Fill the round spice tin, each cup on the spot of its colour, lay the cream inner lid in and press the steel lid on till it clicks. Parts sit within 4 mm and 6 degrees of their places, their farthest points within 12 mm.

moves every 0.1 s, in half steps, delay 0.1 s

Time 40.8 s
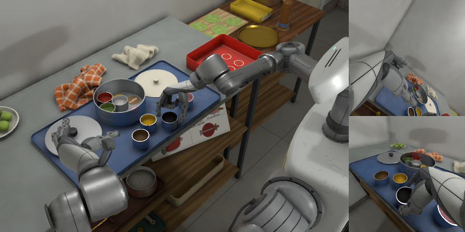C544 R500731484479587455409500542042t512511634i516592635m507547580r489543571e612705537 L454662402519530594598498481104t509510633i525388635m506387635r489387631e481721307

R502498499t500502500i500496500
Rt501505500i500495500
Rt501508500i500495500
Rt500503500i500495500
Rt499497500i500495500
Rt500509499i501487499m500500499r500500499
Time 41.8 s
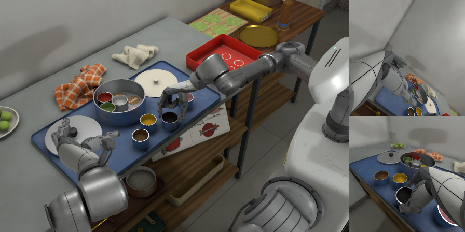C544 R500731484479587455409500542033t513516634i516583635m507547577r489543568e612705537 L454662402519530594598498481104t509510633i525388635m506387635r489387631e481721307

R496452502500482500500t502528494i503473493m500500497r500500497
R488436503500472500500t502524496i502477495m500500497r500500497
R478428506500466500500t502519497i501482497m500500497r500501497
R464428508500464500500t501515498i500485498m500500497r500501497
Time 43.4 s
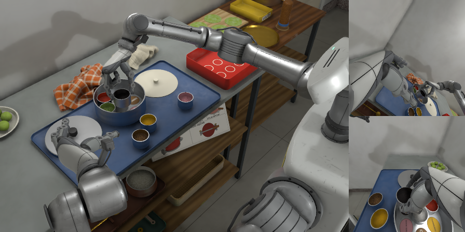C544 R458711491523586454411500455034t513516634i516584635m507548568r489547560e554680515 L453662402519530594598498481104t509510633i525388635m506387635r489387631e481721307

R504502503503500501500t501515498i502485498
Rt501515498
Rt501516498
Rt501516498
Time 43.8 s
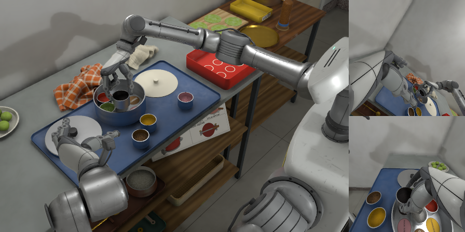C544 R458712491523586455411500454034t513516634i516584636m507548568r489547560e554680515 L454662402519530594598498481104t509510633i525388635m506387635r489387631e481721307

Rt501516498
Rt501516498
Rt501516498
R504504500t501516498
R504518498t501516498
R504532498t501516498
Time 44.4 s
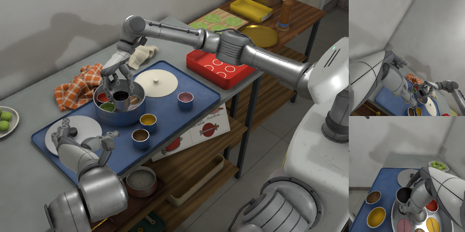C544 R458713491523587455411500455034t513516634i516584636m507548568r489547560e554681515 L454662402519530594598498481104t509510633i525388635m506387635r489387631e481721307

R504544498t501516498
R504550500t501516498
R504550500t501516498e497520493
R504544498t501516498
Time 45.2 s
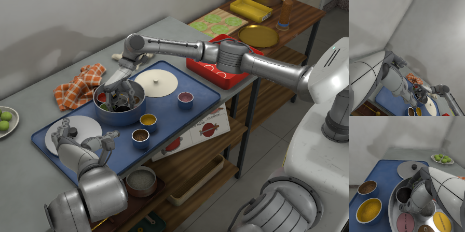C544 R458730491523586455411500455034t513516634i516584636m507548568r489547560e555689514 L454662402519530594598498481104t509510633i525388635m506387635r489387631e481721307

Rt501516498
Rt501516498
Rt501516498
Rt501516498
Rt501516498
Rt501516498
Rt501508499i501492499
Rt500501500i500499500
Rt500499500i500501500
hold
Rt500499500i500501500
Rt500499500
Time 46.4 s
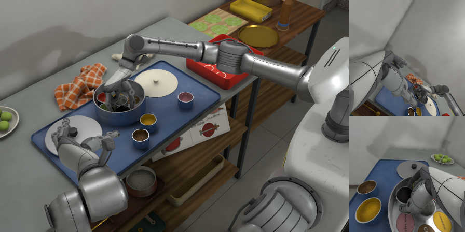C544 R458730491523587455411500455037t513514634i516586636m507548568r489547560e555689514 L454662402519530594598498481104t509510633i525388635m506387635r489387631e481721307

Rt500497500i500503500
hold
R504488500i500503500m500499503r500499502
R504472500t500501500i500501500m500499506r500499505
R507456497505502502500t500501500m500500506r500499506
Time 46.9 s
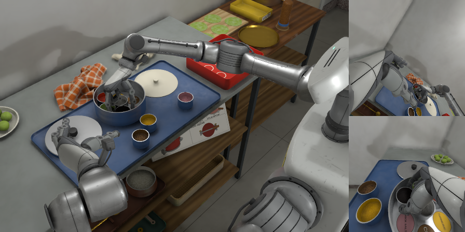C544 R458728491523587455411500455040t512512634i516589636m507547571r489546562e555688515 L454662402519530594598498481104t509510633i525388635m506387635r489387631e481721307

R514448493516506506500m500500507r500499506
R527452487524510509500m500500506r500499505
R542466481527514510500m500499505r500498504
R551482476529514511500r500499503e560476547
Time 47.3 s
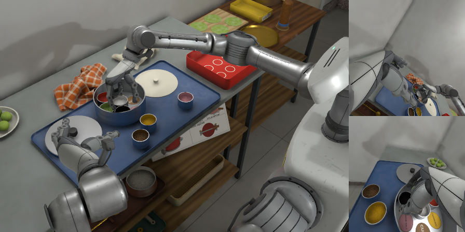C544 R463719489515594469408502462039t512512634i516589636m507547579r489544569e565684524 L454662402519530594598498481104t509510633i525388635m506387635r489387631e481721307

R554492473531514510500m500500502r500499502e555480538
R553498471531514510500e544488528
R551502472529512511500e534488521
R550508474529512511500e530494517
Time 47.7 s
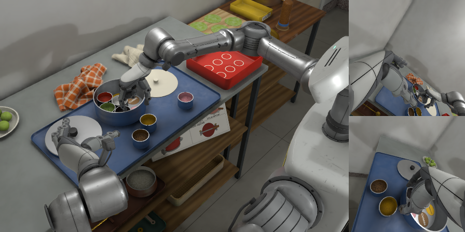C544 R472718484506599488404503471039t512512634i516589636m507547580r489543571e573681530 L454662402519530594598498481104t509510633i525388635m506387635r489387631e482721307

R550512474531514510500
R539518480527512510500
R523524487521508508500
R510520493512506503500
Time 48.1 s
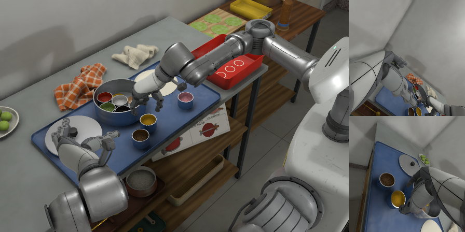C544 R481723480497599511402500481039t512512634i516589636m507547580r489543571e578682532 L454662402519530594598498481104t509510633i525388635m506387635r489387631e481721307

R505512497
hold
R503500501
hold
hold
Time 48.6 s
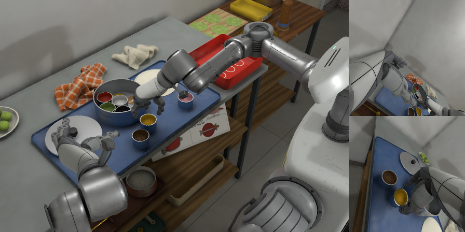C544 R481725480498599513401500483039t512512634i516589636m507547580r489543571e578683532 L454662402519530594598498481104t509510633i525388635m506387635r489387631e481721307

R503510501t500498500i500502500
R503524501501500502500
R503528501i500502500
R503524501t500499500
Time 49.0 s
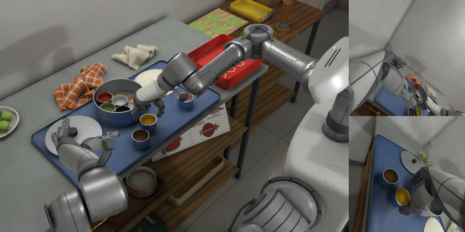C544 R481728480497599514402500483042t512511634i516591636m507547580r489543571e578685532 L454662402519530594598498481104t509510633i525388635m506387635r489387631e481721307

R502516499
R502508499
hold
hold
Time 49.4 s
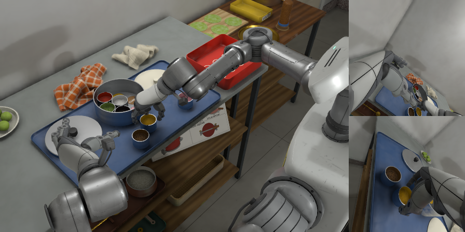C544 R481731480497599514402500483042t512511634i516591636m507547580r489543571e578688531 L454662402519530594598498481104t509510633i525388635m506387635r489387631e481721307

R503498501
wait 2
Rt500501500i500497500
Rt501505500i500496500
Rt501508500i500496500
Rt500503500i500495500
Rt500497500i500495500
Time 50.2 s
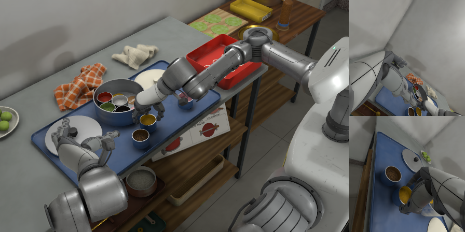C544 R481731480497599514402500483036t513515634i516587636m507547580r489543571e578688531 L454662402519530594598498481104t509510633i525388635m506387635r489387631e481721307

Rt500503499i501493499m500500499
Rt501519497i502480496m500500497r500500497
Rt503534493i504469492m500500496
R503488501t503535492i504468491r500500497
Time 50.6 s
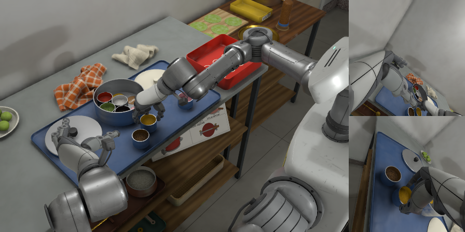C544 R481731480497599514402500483033t513515634i517583635m507547578r489543569e578688531 L454662402519530594598498481104t509510633i525388635m506387635r489387631e481721307

R503468501t503535492i503467491m500500497r500500497
R501442502t503532493i502470492m500500497r500500497
R500418504500502500500t502528494i501472493m500500497r500500497
R487412519500504500500t502524496i502477495m500500497r500500497
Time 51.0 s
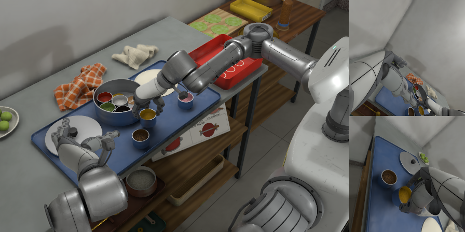C544 R481723480497599513401499483033t513516634i517583635m507547574r489543566e578684532 L454662402519530594598498481104t509510633i525388635m506387635r489387631e481721307

R466424545500506500500t502520497i501481497m500500497r500501497
R447446567500508500500t501517498i501484498m500500497r500501497e481458493
R438472580500510500500t501514498i500486498m500500497
R436490585500510500500t501513499i501487498m500500497r500501498
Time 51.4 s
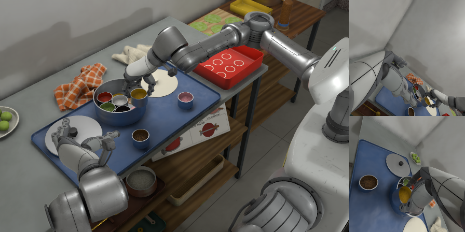C544 R472709491498599513401500488033t513516634i517583636m507547571r489544562e575673531 L454662402519530594598498481104t509510633i525388635m506387635r489387631e481721307

R434496586501508502500t501512499i501488498m500501498
R435500583501508502500t501512499m500501498r500501499
R438504580503508501500t501514498i501486498r499502499
R450508568504508503500t501516498i501485498
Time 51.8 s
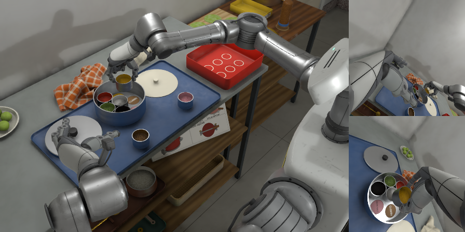C544 R457708510500599513400501494034t513515634i516583635m507548568r489545561e569671527 L454662402519530594598498481104t509510633i525388635m506387635r489387631e481721307

R467514547502506504500t501517498i501484498
R483516525t501517498e484502490
R496512511t501517498i502484497e491502495
R502504504t501515498i502485497
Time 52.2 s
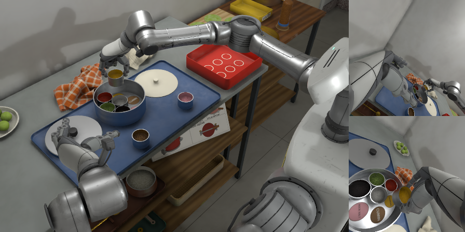C544 R450711518500599513400500498034t513516634i516583636m507548567r488547560e563672524 L454662402519530594598498481104t509510633i525388635m506387635r489387631e481721307

Rt501514498i502486497
Rt501514498i501487498
Rt501516498i501485498
Rt501518497i501483497
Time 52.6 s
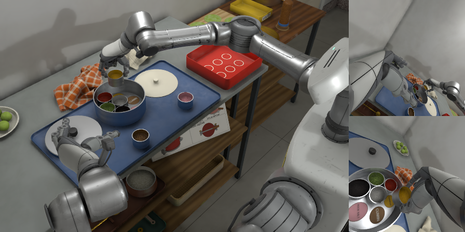C544 R450712519499599514400500498034t513515634i517583635m507548567r488547560e563672524 L454662402519530594598498481104t509510633i525388635m506387635r489387631e481721307

Rt501519497i502482497
Rt501518497
R503506501t501517498i502483497
R503518501t501517498
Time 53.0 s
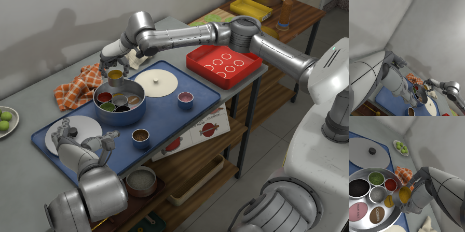C544 R450712519499599514400500498034t513516634i517583635m507548567r488547560e563672524 L454662402519530594598498481104t509510633i525388635m506387635r489387631e481721307

R502532499t501516498
R502544499t501517498
R503550501t501517498
R503550501t501517498
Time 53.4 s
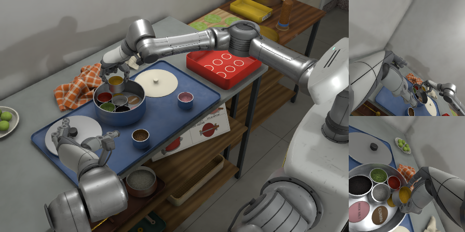C544 R450722519499599514400500498034t513516634i517583635m507548567r488547560e563678524 L454662402519530594598498481104t509510633i525388635m506387635r489387631e481721307

R504546498t501517498i501484497
R504534498t501517498
R504520500t501517498
R503508501t501517498
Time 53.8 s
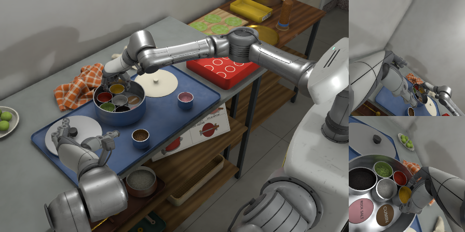C544 R450730519500599514400500498034t513515634i517583635m507548567r488547560e564682523 L454662402519530594598498481104t509510633i525388635m506387635r489387631e481721307

Rt501517498
Rt501517498
Rt501517498
Rt501517498
Rt501517498
Rt501517498
Rt501517498
Rt500508499i500492499
Rt500501500i500499500
Rt500499500i500501500
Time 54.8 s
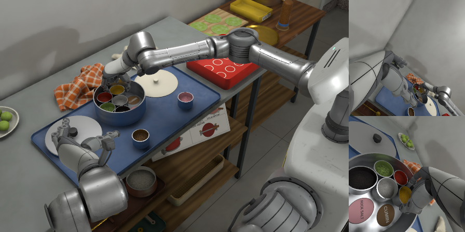C544 R450730519499599514400500498036t513514634i516584635m507548567r488547560e564683523 L454662402519530594598498481104t509510633i525388635m506387635r489387631e481721307

hold
Rt500499500i500501500
Rt500499500
Rt499497500i500503500
hold
R503490501t500499500i500503500m500499503r500499502
R503472501500502500500t500501500m500499506r501498506
R509456487500506500500m500500507r501497507
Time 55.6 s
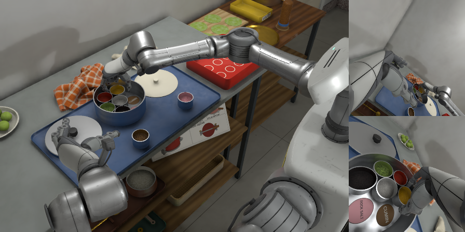C544 R450729519500599514400500498041t512511634i516588635m507548569r488546561e564683523 L454662402519530594598498481104t509510633i525388635m506387635r489387631e481721307

R520448462500512500500m500500507r501498507
R530456437500518500500m500500506r500499505e502478504
R537474419500522500500m500499505r500500504
R542490410500524500500
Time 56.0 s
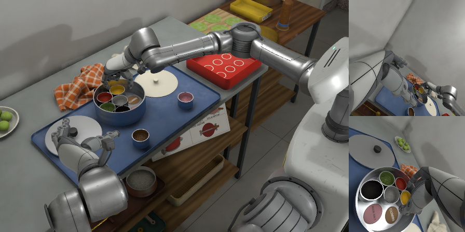C544 R454720509501599514400499509040t512512634i516589635m507547578r489544569e565678524 L454661402519530594598498481104t509510633i525388635m506387635r489387631e481721307

R545498406499524498500r500500501
R544500405499524498500
R544500405499524498500
R544500405499524498500e461502469
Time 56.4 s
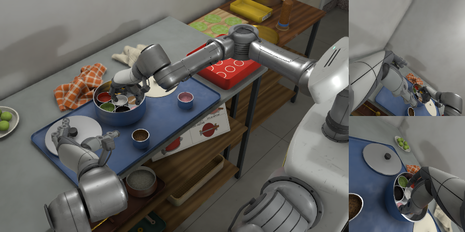C544 R464719486503599513404499529039t512512634i516589635m507547580r489544571e561680522 L454662402519530594598498481104t509510633i525388635m506387635r489387631e481721307

R544500405501524497500e460500466
R542504410501524497500e457508460
R537512419499522498500e458516458
R530520437499516498500e469516466
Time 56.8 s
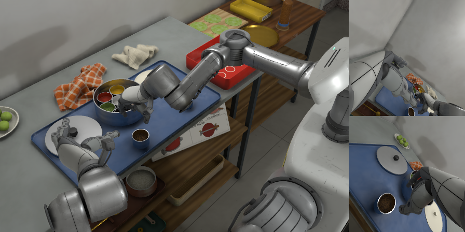C544 R472720469505599513410499544039t512512634i516589635m507547580r489544571e555681517 L454662402519530594598498481104t509510633i525388635m506387635r489387631e481721307

R519524465499510498500
R508518485
R505510496
R504504498
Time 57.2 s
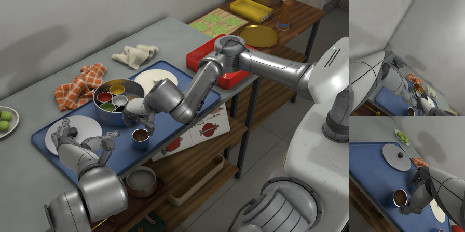C544 R475724462507599512413500550039t512512634i516589635m507547580r489544571e551684512 L454662402519530594598498481104t509510633i525388635m506387635r489387631e481721307

R502500499500500500500
hold
R503498501
hold
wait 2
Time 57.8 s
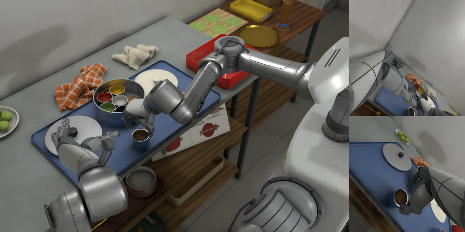C544 R475725462507599512413500550039t512512634i516589635m507547580r489544571e551685512 L454662402519530594598498481104t509510633i525388635m506387635r489387631e481721307

R503512501t500498500i500503500
R503524501
R504528500
R504524500
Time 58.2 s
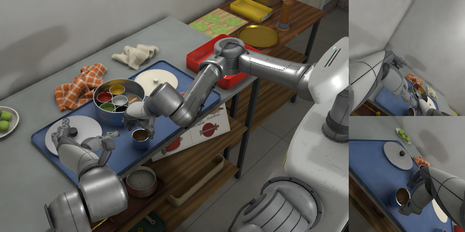C544 R475728462507599512413500550042t512511634i516591635m507547580r489544571e551686512 L454662402519530594598498481104t509510633i525388635m506387635r489387631e481721307

R503514501
R503506501
hold
hold
